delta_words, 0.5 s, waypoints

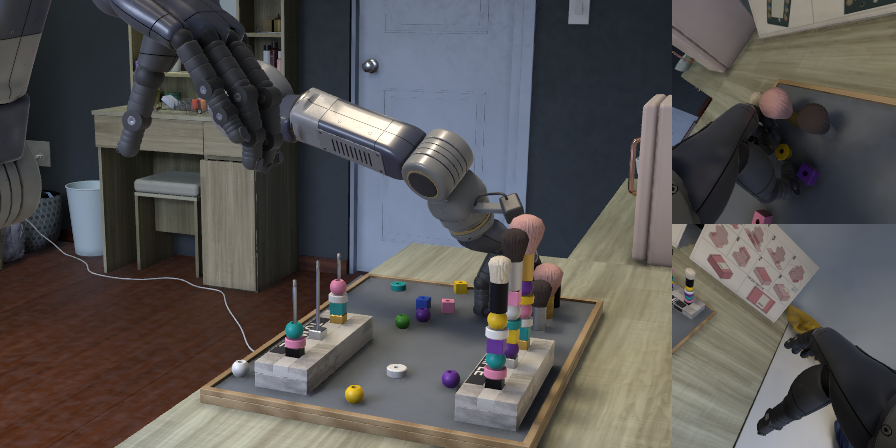R -102 100 703, 0 100 0, 92 0 -38, 96, tips 15 -12 123, 21 106 124, 4 106 125, -13 107 122, -28 104 102. L 226 390 1190, 0 100 0, -83 0 -56, 18, tips 16 -23 107, 17 -70 107, 6 -43 74, -10 -40 66, -21 -39 60. Base. Camera 1198, 0 22 98, 100 -1 0

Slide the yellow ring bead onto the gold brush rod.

R right 0 L down 1 tipaway 0 close 10t501494500i500509500m500500500r500500499l500500499 B500500500
